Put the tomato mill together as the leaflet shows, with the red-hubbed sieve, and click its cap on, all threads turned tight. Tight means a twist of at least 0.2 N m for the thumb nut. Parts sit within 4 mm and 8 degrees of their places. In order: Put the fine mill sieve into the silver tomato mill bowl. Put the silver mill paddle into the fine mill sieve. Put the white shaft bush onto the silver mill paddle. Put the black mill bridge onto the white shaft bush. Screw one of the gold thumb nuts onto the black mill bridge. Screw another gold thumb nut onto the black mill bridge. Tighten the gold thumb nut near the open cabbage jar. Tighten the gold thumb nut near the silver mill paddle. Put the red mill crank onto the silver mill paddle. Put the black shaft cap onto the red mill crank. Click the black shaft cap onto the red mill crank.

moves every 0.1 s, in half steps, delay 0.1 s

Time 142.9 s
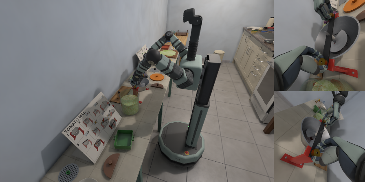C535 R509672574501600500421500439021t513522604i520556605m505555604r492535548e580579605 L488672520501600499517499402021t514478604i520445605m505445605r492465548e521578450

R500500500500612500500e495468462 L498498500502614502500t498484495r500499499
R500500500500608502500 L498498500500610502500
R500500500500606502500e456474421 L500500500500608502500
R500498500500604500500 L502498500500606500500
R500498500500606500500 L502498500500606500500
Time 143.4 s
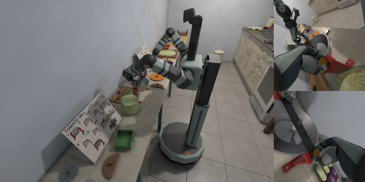C535 R509672575501600500406501533021t513522604i520556605m505555604r492536547e573571588 L488672520500600500426500433021t513478604i520443605m505445605r492464547e514587464

R502498500500608502500 L502500500500608500500
R502498500500610502500 L502498500500610500500t498485496i499507498
R502498500500614500500 L502498502500612500500t498488497i499506499
R502498500500616500500 L504498499500612502500t498490498i499505499m500507498
R502498500500600500500t501511498i499495499m500496499 L504498499500598502500t499493498i499504499m500505498
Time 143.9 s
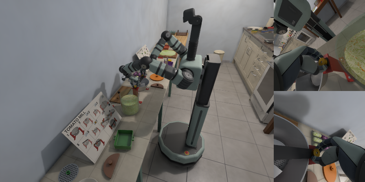C535 R509672574500600500478500598021t513522604i520556605m505555604r492536547e559577563 L488671520500600501404500528022t512478604i520443605m505444605r492464547e515597486

R502498500498558500500t501503500i500499500m500499500 L504498501498556500500t500498500i500501500m500501500
Rt501500500i500501500m500501500 Lt501500500i500499500m500499500
R504498499500504500500t501500500 L504498499
Rt501500500i500501500m500501500 Lt500500499i500499500m500499500
Rt501499500i500501500m500501500 Lt500501500i500499500
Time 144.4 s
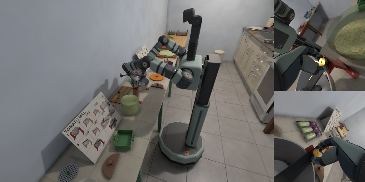C535 R509672574500600500505500600024t513520605i520558605m505556605r492536547e556581560 L488671520500600500414500551025t512479605i520442605m505442605r492464547e517598491

Rt501498500i500502500m500502500 L502500500500500500500t500502500i500498500m500498500
Rt501498499 Lt500502500
Ri500501500 L504498499t500501500i500499500
Rt500499500i500501500m500502500r500499504 Lm500499500r500501503
R502500500500486500500t499500500 L504498499500486500500r500502505
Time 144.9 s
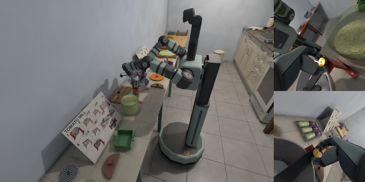C535 R509672574500600500504500600028t514518604i520559605m505559605r492535547e556581560 L488671520501600500414501551028t512481604i520440605m505440605r492464547e517599491

R500498502500444500500i500501500r500499505 L502498500500444500500t500501500r500502505
R500496502500406500500t499500500r500499505e537458554 L502498500500406500500i500499500r500501505
R502496500500392502500 L504496499500392500500r500500504
R502496500500388502500 L504496499500390500500
R502498502500388500500m500501500 L502496500500390500500
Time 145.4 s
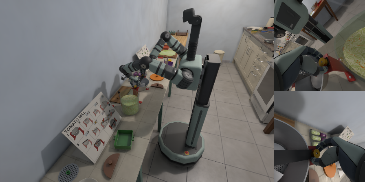C535 R509672574500600500440500580030t513518604i520560605m505560605r492534555e566571574 L488671520501600500401500485030t512482604i520439605m505440606r492466554e513593475

R500500502500390500500e554490595 L500498500500390500500
R500500502500394502500e552498586 L500498502502394502500e512464416
R500496500500396502500 L500498502502398502500
R500496500500394500500 L502498498500396500500
R498500500500390500500 L500498500500392500500
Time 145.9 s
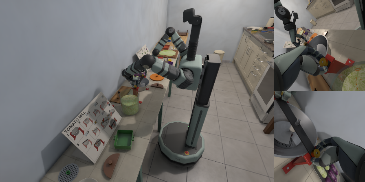C535 R509671574500600500401500483031t512518604i520560605m505561605r492534555e580572597 L488671520500600500469500405030t512482604i520439605m505440606r492466555e517582454

R500500500500388502500 L500500500500390500500
R500500500502386502500 L500500500500388500500
R500498500502386502500 L500498500500388500500
R502498500500388500500 L500498498500390502500
R504500497500392500500 L502498498500392502500e519476574
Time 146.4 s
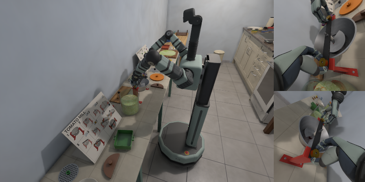C535 R508671574500600500456500410031t512518604i520560605m505561605r492534555e573582602 L488671520501600499558499418030t512482604i520439605m505440606r492466555e525573456

R505500497502396500500 L502498500502396500500
R505498497502396500500 L502498500502396500500
R506498499502396498500 L502498500500394500500
R506500499502394498500 L502498500500392500500
R504500497502390500500 L502500500500388500500
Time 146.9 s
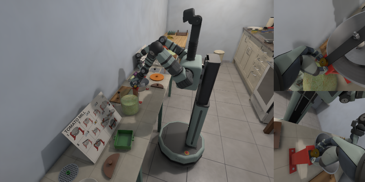C535 R509671574500600500550500413031t512518604i520560605m505561605r492534555e557593590 L488671520500600500600500501030t512482604i520439605m505440606r492466555e532571483

R504500497502390500500 L502500498500386500500
R504500497502392500500 L502502498500388500500
R504500497502422498500 L504500499500420500500
R504498497502466498500 L504500499500466500500
R504498499500494500500 L504498497
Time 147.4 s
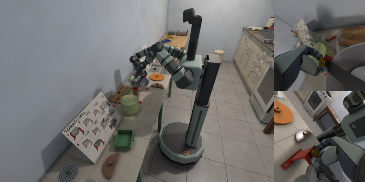C535 R509672574501600500598499482031t512518604i520560605m505561605r492534555e549599576 L488671520500600500563500578030t512482604i520439605m505440606r492466555e534581500

hold
hold
hold
Rt500502500i500498500m500498500 Lt501498500i500502500m500503500
Rt500504500i500496500m500496500 Lt501495500i500505500m500506500
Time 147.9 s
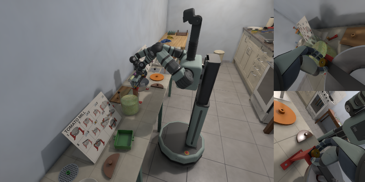C535 R509672574501600500598499482030t512518604i520560605m505561605r492534555e549599576 L488671520500600500563500578030t512482604i520439605m505440606r492466555e534581500

Ri500496500
Rt500504500i500496500m500496500 Lt500498500i500505500m500504500
Rt500499500i500496500m500496500 Lt500497500i500501500m500502499
Rt501512497i499494498m500495498 Lt502478493i499509497m499511495r500500499
Rt503530488i498486495m499487494r500500498 Lt505462482i498518493m499519490r500500497
Rt506543476i497479490m499480489 Lt506457475i497521491m499522488
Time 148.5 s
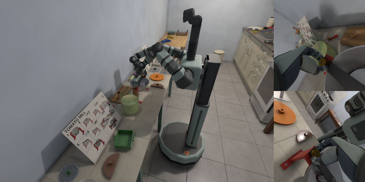C535 R509672574501600500598499482022t513521604i520556605m505556605r492534555e549599576 L488671520500600500563500578020t513478604i520445605m505445605r492466555e534581500

R504498497500514500500t506543475i497478490r500500497 L502498498500514500500t505464482i497516494m499518491
R504498497500556500500i497477490m499479489 L499500496500554500500t504465483i497517494m499519491r500500498
R503498495500592502500i496478491r500500498 L501500494500592500500m501519491r500500498e491458436
R503498495500608502500t507540477i497479491m498479490r500500498 L501500496500610502500m503516492r500500498
R499500494498610500500t507539479i501480492m497481491r500500498 L499500496502612502500t499470487i499516495m503514494r500500498
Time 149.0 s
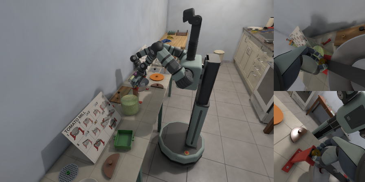C535 R509672574500600500579500439020t511522604i516554604m507555604r492534551e554595587 L488671520500600499591500541018t516477604i519445605m503447605r492466551e533573489

R497500495498610500500t506536483i502482494m499484493r500500498 L500502498502610500500t498474489i499513495m501513494r500500498
R497500496498608500500t501533485i503483494m502487495r500500498 L500502498500608500500t497479493i499511497m502511496r500499498
R500500498498602500500t500531487i500484495m499487495r500501498e561464551 L500502498500604500500t497482494i499509497m501509496r500499498e469506386
R500500498500602500500t499526490i499488496m499489496 L500502498502604500500t497483495i499507498m500508497
R498500498500604500500t499523492i500489497m499490496 L500502498500606500500t498484495i499506498m500508497r500499499
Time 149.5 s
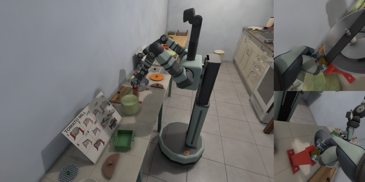C535 R509672574501600500482500402020t513522604i519555605m505555605r492534548e570584601 L488671520500600499579500438020t513478604i520445605m505445605r492465548e526571460

R498500498500610502500t500521493i500490497m499491496r500501499 L500500498500610500500t499482494i499507498m500509496
R498500500500610502500t501521493i499492497 L500500498500612500500t500476492i498510497m500512495
R498500500498610502500i498492498m500492497e530472498 L498500498502614500500t501472489i498512496m500514494
R498500500498612500500t505524491i498491497m500490496r499501499 L498500500502612500500t501470488i498514495m500515493
R498500502500612500500t506530488i498487496m500487494 L500500500500612500500t501471488
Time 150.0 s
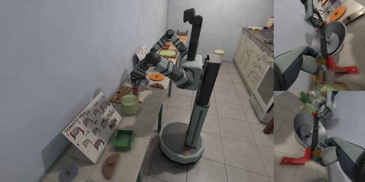C535 R509672574501600499407500464020t510523604i520554605m505555605r492536547e580575601 L488672520500600500488500401019t512478604i520446605m505446605r492464547e519581451

R500500502500608500500t506531487i498485495m500485494e467470429 L500500500500610500500
R500500502500604502500t506530488i497486495m500486494 L500500500500606500500t501472489i498512496
R500500502500604502500t506531487 L500500500498604500500t501474490m500514494
R502498502500606500500t507529488i497487495 L502500500498606502500t501475490i497511496
R502498502498610500500t506527490i497488496m500487495 L502500500498608500500t500476491m500513494
